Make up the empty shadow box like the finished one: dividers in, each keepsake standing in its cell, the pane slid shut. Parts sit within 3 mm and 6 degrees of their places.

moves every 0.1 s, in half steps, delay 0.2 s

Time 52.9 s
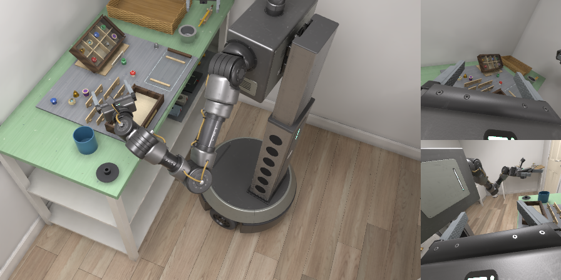C557 R502770589498507400400501502110e560793669 L420780490457507590590493543110e499811419

hold
B500500502
B500500507
B500500514
B500500521
L501500498 B500500527
B500500534
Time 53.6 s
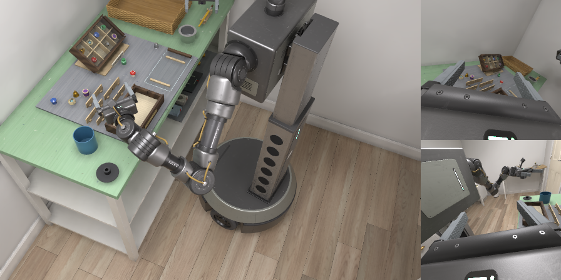C557 R500770587501507400400501499110e558793669 L421780486455507589589493546110e502811418

L501500498 B500500541
B500500546
R501500498 L501500498 B500500552
B500500557
B500500562
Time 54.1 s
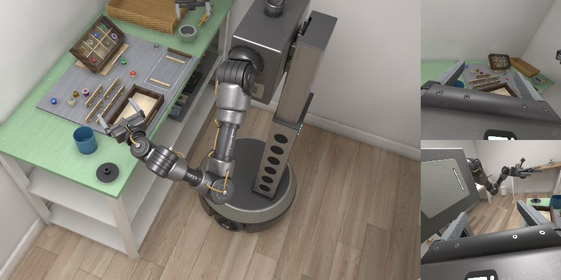C557 R492770576515507401401501485110e539793666 L429780464442507581581493558110e517811409

L502500499 B500500566
B500500571
R501498498 B500500575
B500500577
B500500581
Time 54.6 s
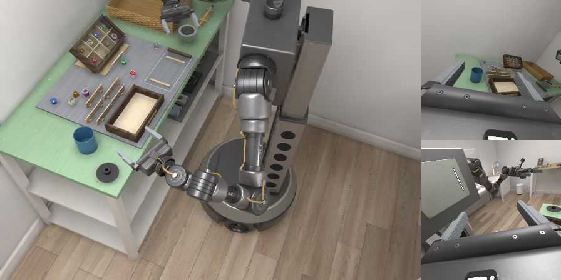C557 R484770555539507408408501461110e508793654 L450780431424507565564493576110e548811399

R500500500 B500500582
B500500585
B500500586
B500500587
B500500587
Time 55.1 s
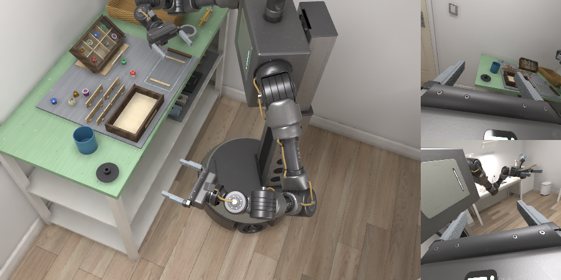C557 R480770526565507424424501435110e474793628 L485780398408507539538493592110e587811398

B500500584
B500500583
B500500583
B500500580
B500500577
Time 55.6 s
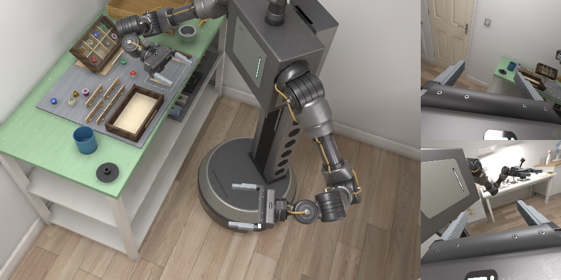C557 R486770497586507449448501414110e448793592 L531780377401507508507493599110e628811409

B500500573
B500500571
B500500565
B500500561
B500500555
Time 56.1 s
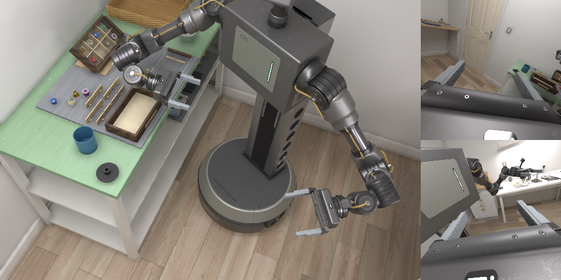C557 R499770474596507474474501403110e435793554 L575780371402507480480493598110e660811429

B500500551
L498498499 B500500545
B500500539
R498500501 B500500532
L498500501 B500500525
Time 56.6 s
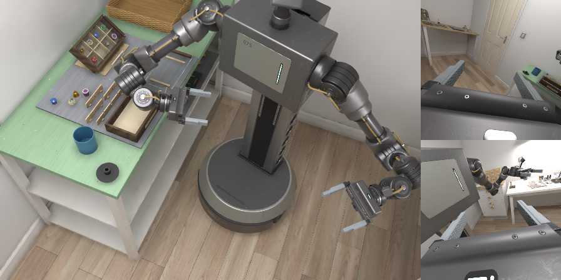C557 R511770461600507493493501400110e433793525 L605780374408507462461493592110e679811449

B500500518
B500500512
L498500499
R499500502 B506500501
B518500499
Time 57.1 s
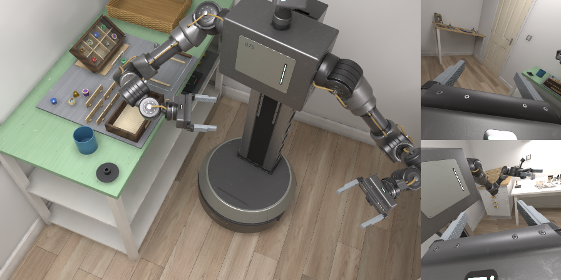C557 R516770456600507501500501400110e434793513 L617780377411507455455493589110e685811458

B531500500
R493504490 B543500500
L494504492 B553500500
B560500499
B562500499
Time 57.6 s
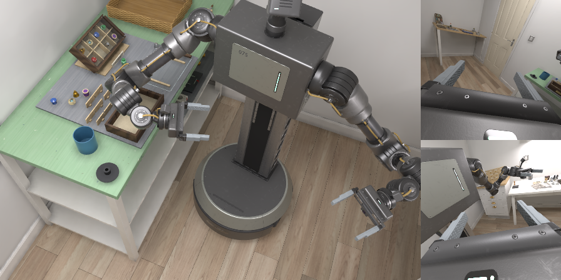C557 R508770444600507500500501400110e428793503 L609780365411507455454493589110e679811448

B563500500
B560500500
B553500500
B544500500
B532500500
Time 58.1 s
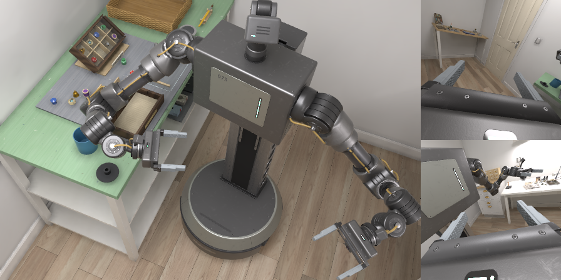C557 R490770416600507500500502400110e411793475 L591780336411507455455493589110e662811420

B519500500
B507500499
B500500493
B499500484
B499500473
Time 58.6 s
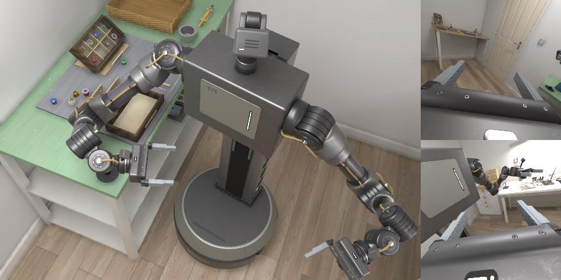C557 R484770406600507500500502400110e403793463 L584780326411507455455493589110e654811407

L495500496 B500500464
L494500498 B500500456
B500500448
R499500504 L499500502 B500500441
B500500435
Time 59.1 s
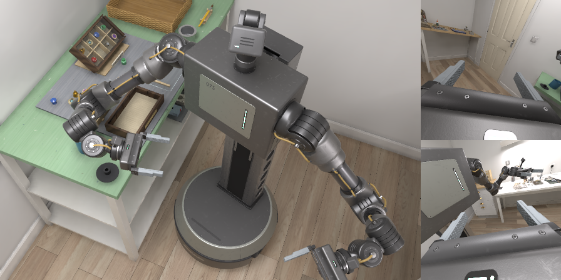C557 R476770414599507488488502401110e402793478 L565780322406507467466493594110e646811396

L496500499 B500500429
B500500424
B500500420
B500500419
R501498502 B500500418
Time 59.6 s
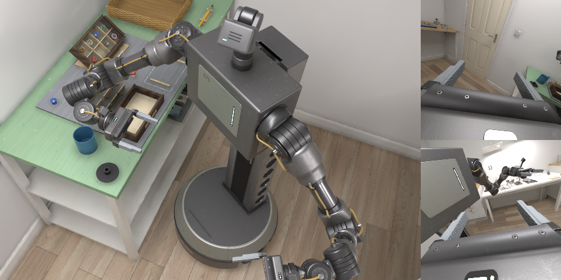C557 R461770433593507463463501407110e406793513 L524780322401507492491493599110e622811373

B500500418
B500500419
R500500500 B500500420
B500500424
B500500430
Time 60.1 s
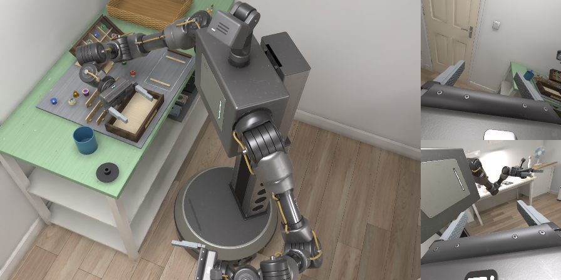C557 R451770460577507437436501423110e422793552 L477780335403507522522493597110e587811354

B500500435
B500500441
L502500499 B500500448
B500500456
R501500498 B500500465
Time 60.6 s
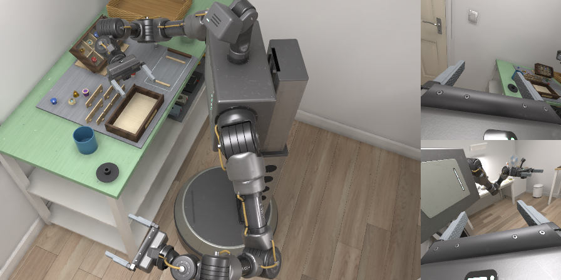C557 R449770483559507420419501441110e445793581 L444780355411507545545493589110e553811347

L502500499 B500500474
B500500483
L503500497
R501500498
hold
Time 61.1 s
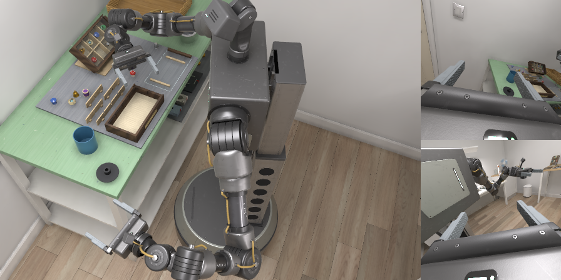C557 R450770493550507414414501450110e458793592 L432780366416507554554493584110e537811347

hold
hold
hold
R494510507506504500500
R486520513512508501460
R476534520518514501460
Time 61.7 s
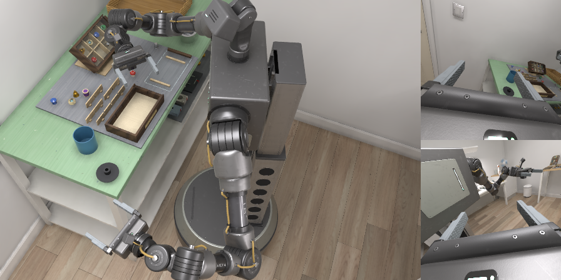C557 R450770493551507414414501449110e458793592 L432780366416507554554493584110e537811347

R468544526524518503460
R465550529529522502500
R464550531530522502460e509458542
R464552531532522503460e507456540
R462550533530522502460e506464529
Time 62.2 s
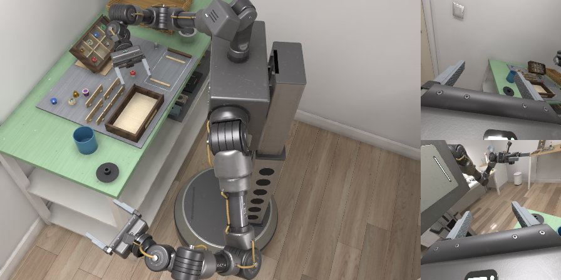C557 R443779498539523411408508462082e460788598 L432780366416507554554493584110e537811347

R462552533530522502465e505464526
R461552535530522502500e504464524
R463552535530522502500e501470517
R465550534530522502500e500468515
R464550533530522502500e497466512
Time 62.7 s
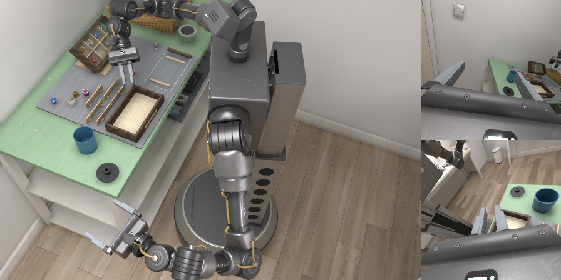C557 R433793507520549415402514485018e462778607 L432780366416507554554493584110e537811347

R463548535530522504500e494470507
R462550537530522502500e494466507
R464550538530522502500e489466501
R464548538530522502500e485466496
R465548536530522502500e485472494
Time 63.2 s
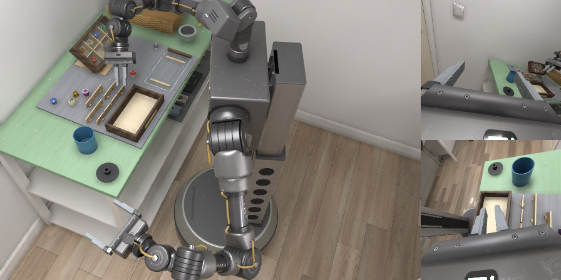C557 R424807516503571429401513508018e461770609 L432780366416507554554493584110e537811347

R462550537530522502500e482476489
R463554535530522502500e480478484
R464566525528520504500e476494474
R467576515524516503500
R477568502516510501500
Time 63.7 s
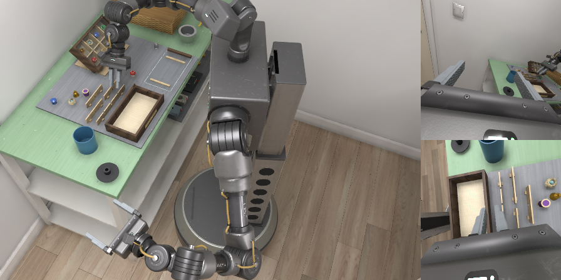C557 R414820526490587452405505531018e457763607 L432780366416507554554493584110e537811347

R488548492
R496524493
hold
hold
hold
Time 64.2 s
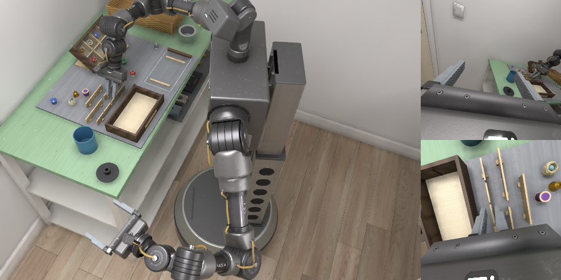C557 R408835526485592464408500538018e453767601 L432780366416507554554493584110e537811347

R499510496
R496522491
R496534486
R495540482
R496536484500502500500
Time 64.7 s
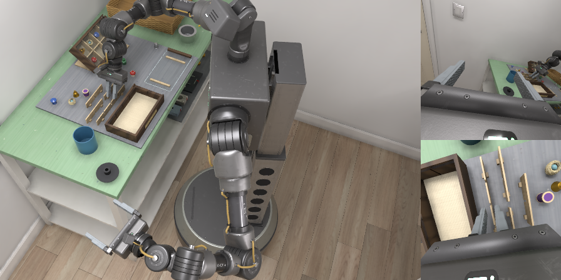C557 R408837525485592464408500538018e453769600 L432780366416507554554493584110e537811347

R495524488
R497514495
hold
R500502500
R500500500499500502482
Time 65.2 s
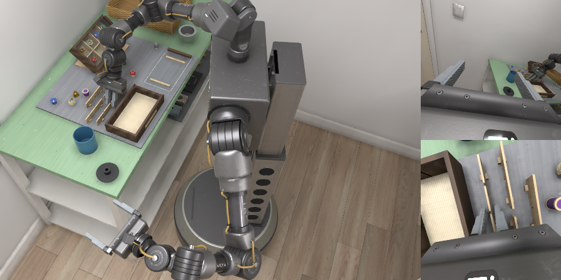C557 R407845522485592464408500539018e452773596 L432780366416507554554493584110e537811347

hold
R500500500500500500500
hold
R500496500
R500480500
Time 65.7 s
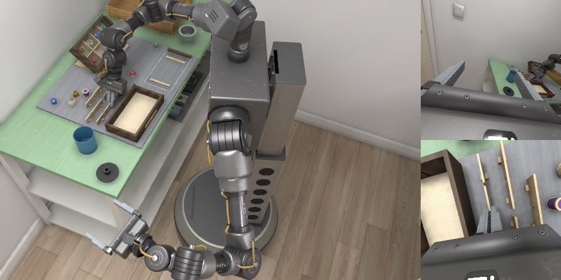C557 R407845522485592464408500539004e452774596 L432780366416507554554493584110e537811347

R500458500
R502432499
R509412496
R530410488e491432510
R557428477e491432508
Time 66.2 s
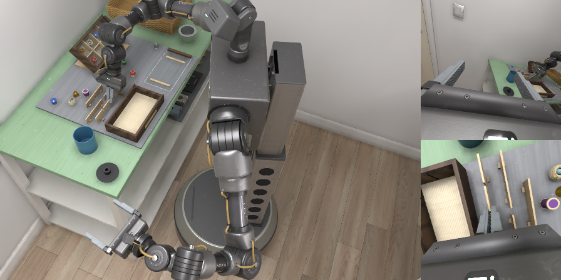C557 R407837522484592464408500539003e451769597 L432780366416507554554493584110e537811347

R580458469e495446505
R594486462e493474494
R592512462e493502490
R580534469
R549542481
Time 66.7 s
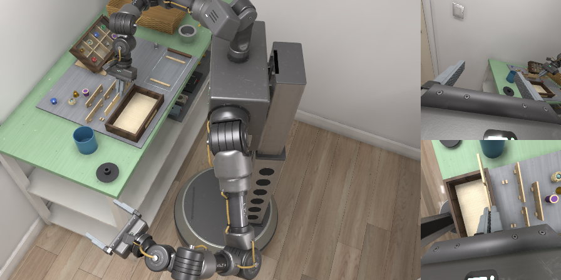C557 R423821515484592464408499539003e449755599 L432780366416507554554493584110e537811347

R521540491
R504524499
hold
R500500500
hold
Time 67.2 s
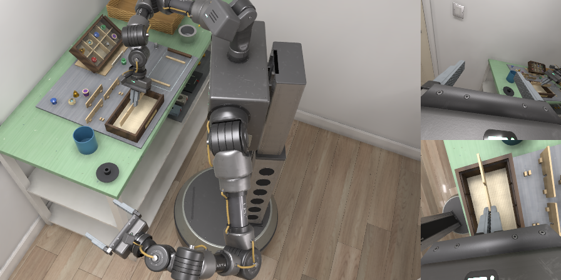C557 R434830511485592464408500539003e448762596 L432780366416507554554493584110e537811346

R500502500
R501510502
R501518502
R501516502
R500510500
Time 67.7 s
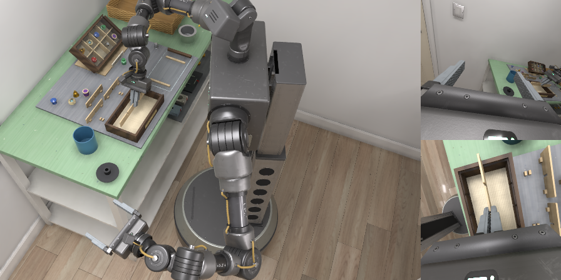C557 R434831511485592464408500539003e449763596 L432780366416507554554493584110e537811347

R501506498
R499506498
hold
R500504500
R500502500
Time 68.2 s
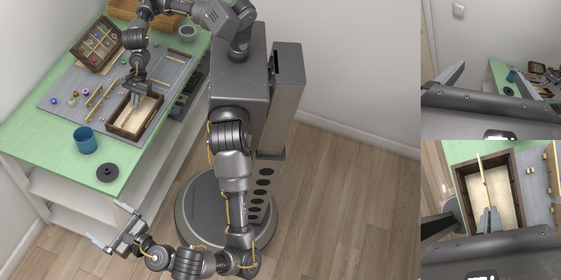C557 R434834511485592464408500539003e449765596 L432780366416507554554493584110e537811347

R498502501
R499500502
hold
R504500499
R502502499
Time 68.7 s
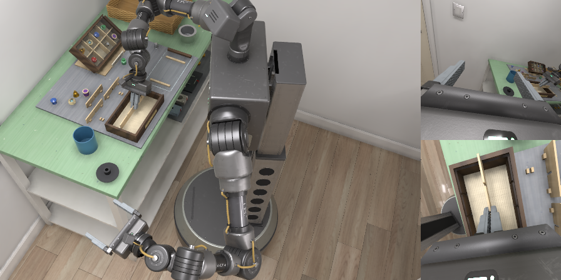C557 R434835511485592464408500539003e449766596 L432780366416507554554493584110e537811347

R501502498
R499502498
R498502499
R499502502
R499504502
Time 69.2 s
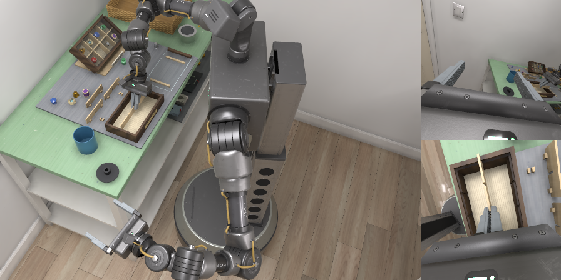C557 R434835511485592464408500539003e449766596 L432780366416507554554493584110e537811347

R500504500
hold
hold
R502500501
hold
hold
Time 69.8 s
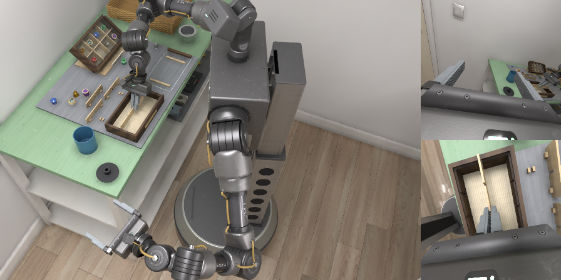C557 R434836511485592464408500539003e449767596 L432780366416507554554493584110e537811347

hold
R500512500
R500524500
R500530500
R500526500
R500518500
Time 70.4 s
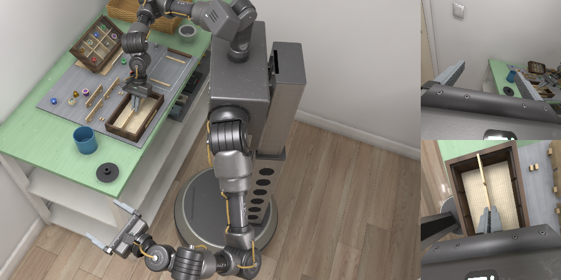C557 R434839511485592464408500539003e450769596 L432780366416507554554493584110e537811347

R500508500
hold
R500502500500500500515
hold
hold
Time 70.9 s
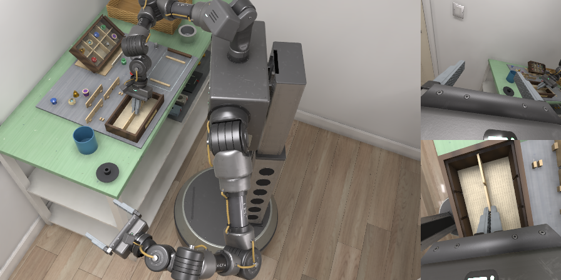C557 R434842511485592464408500539003e451772596 L432780366416507554554493584110e537811347

hold
R500496500
R500482500
R498464501
R491440502
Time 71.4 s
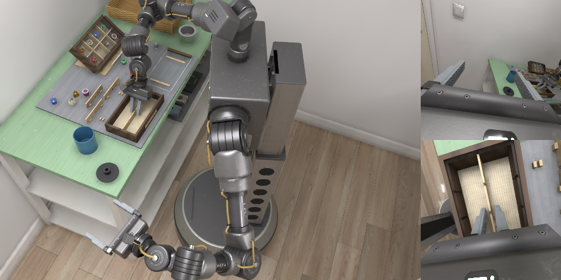C557 R434842511485592464408500539018e451772596 L432780366416507554554493584110e537811347

R477426502
R447446504
R417470508
R402492509
R397498510e487488482
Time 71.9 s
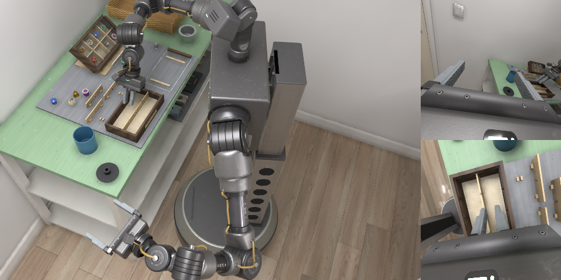C557 R426828511485592464408500539018e448761596 L433780365416507554554493584110e537811347

R400500509e484486477
R402502508499500502500e483490472
R408516503e478500460
R418528495499500502500
R447534489
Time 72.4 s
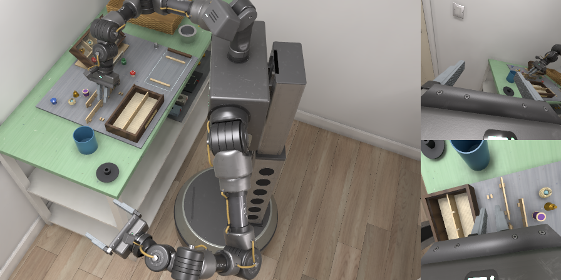C557 R400828513485592463408500539018e444758590 L432780366416507554554493584110e537811347

R476532489
R495520495
R501508498
hold
hold
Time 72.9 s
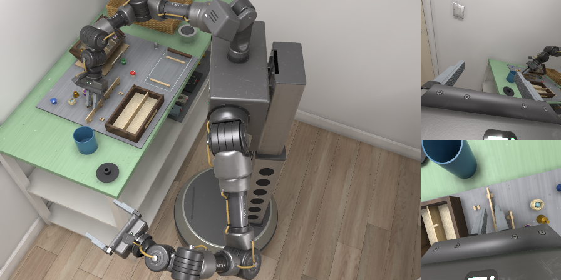C557 R390835511485592463408500538018e441761582 L432780366416507554554493584110e537811346

R498518493
R496536486
R494544484
R494540484
R496526491
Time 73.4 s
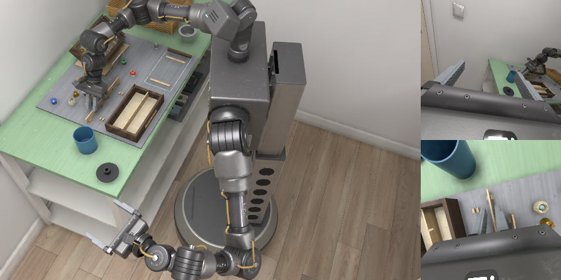C557 R390840510485592463408500538018e440763580 L432780366416507554554493584110e537811346

R499510498
R501502498
hold
R500500500
R500500500498500499482
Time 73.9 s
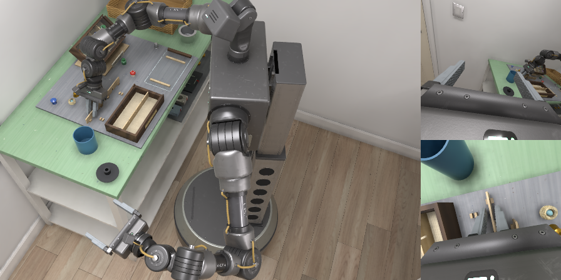C557 R389844508484592463408500539018e440767577 L432780366416507554554493584110e537811346

hold
hold
R499498502
R500496500
R500478500
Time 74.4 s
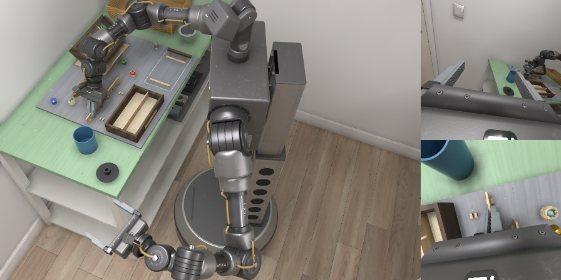C557 R389845508485591463408500539003e440767577 L432780366416507554554493584110e537811346

R500456500
R502426501500504500500
R506406500500508500500
R516414496500520500500
R523432494500532500500
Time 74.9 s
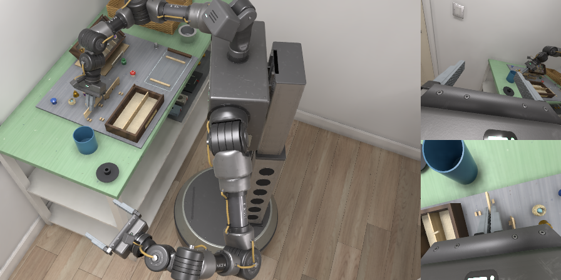C557 R389833508484591463409500540003e440762579 L432780366416507554554493584110e537811346

R527456493501536498500
R527470493500538500500
R527482493500538500500e497472497
R529488494500538500500e495464495
R529492494501538498500e492462485
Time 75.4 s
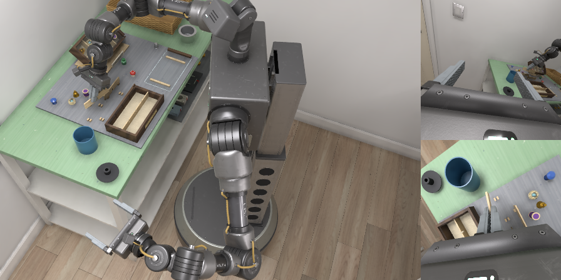C557 R395819506473591469424500566003e440755582 L432780366416507554554493584110e537811346

R529496494501538498500e490468476
R529498494500538500500e489460472
R529500494500538500500e489448466
R529500494501538498500e488444455
R531500494501538498500e490442449
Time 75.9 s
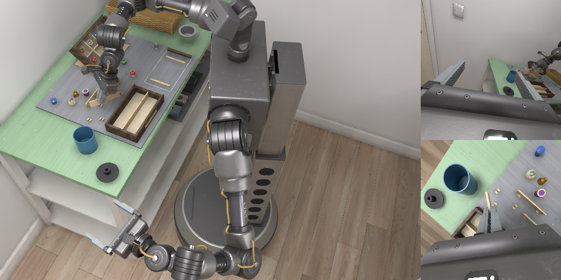C557 R403817505464591480452500587003e438745578 L432780366416507554554493584110e537811347

R531500494500538500500e491442443
R530500496500538500500e493450438
R530498496501538498500e496448434
R531500494501538498500e499444429
R531502494500540500500e501452423
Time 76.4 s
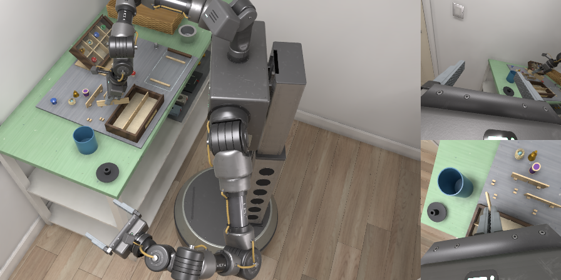C557 R411818503460591493484500599003e435730564 L432780366416507554554493584110e537811347

R533504495500540500500e505458424
R532508497500538500500e506470427
R532514497500538500500e502492434
R530530496501538498500e497518439
R528544496501534498500e499520439
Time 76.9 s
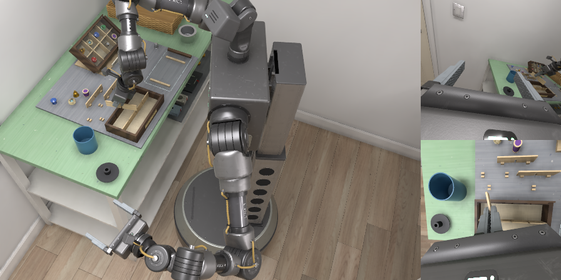C557 R419819502460591508519500598003e436719545 L432780365416507554554493584110e537812346

R518548497500520500500e500518448
R507544498500508500500e499520468
R502526501e497518489
R501510502
hold
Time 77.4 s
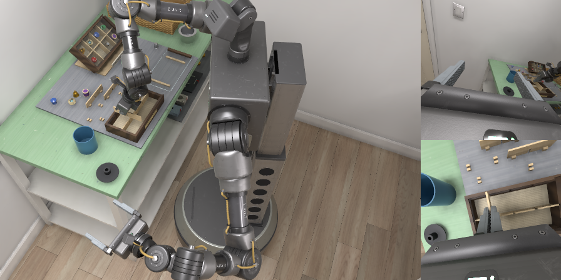C557 R424830501463592516539499592003e436723531 L432780365416507554554493584110e537811347

hold
R501508498
R499514498
R498514499499500502500
hold
